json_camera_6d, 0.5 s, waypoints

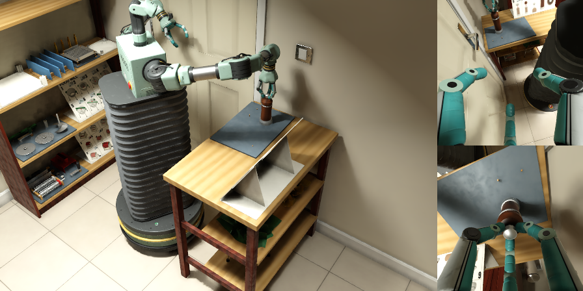R 250 -261 2174, 2 78 63, 100 -6 5, 22, tips 0 -19 147, 16 10 147, -17 10 147. L -227 -592 2389, 55 84 -3, -51 30 -81, 90, tips 0 53 147, 46 -26 147, -46 -26 147. Base. Camera 2183, -2 -77 -63
{"right": {"position": [0.250, -0.261, 2.174], "rotation": [-0.081, -0.627, 0.775, 0.997, -0.064, 0.052], "gripper": 0.022, "thumb": [0.000, -0.019, 0.147], "index": [0.016, 0.010, 0.147], "middle": [-0.017, 0.010, 0.147]}, "left": {"position": [-0.227, -0.592, 2.389], "rotation": [0.667, -0.455, -0.590, -0.506, 0.305, -0.807], "gripper": 0.090, "thumb": [0.000, 0.053, 0.147], "index": [0.046, -0.026, 0.147], "middle": [-0.046, -0.026, 0.147]}, "base": [0.000, 0.000, 0.000]}

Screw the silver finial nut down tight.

{"right": {"position": [0.250, -0.261, 2.174], "rotation": [0.225, -0.616, 0.755, 0.974, 0.132, -0.183], "gripper": 0.004, "thumb": [0.000, -0.005, 0.140], "index": [-0.001, -0.001, 0.137], "middle": [0.000, 0.000, 0.137]}, "left": {"position": [-0.227, -0.592, 2.388], "rotation": [0.667, -0.455, -0.590, -0.506, 0.305, -0.807], "gripper": 0.090, "thumb": [0.000, 0.053, 0.146], "index": [0.046, -0.026, 0.147], "middle": [-0.046, -0.027, 0.147]}, "base": [0.000, 0.001, 0.000]}
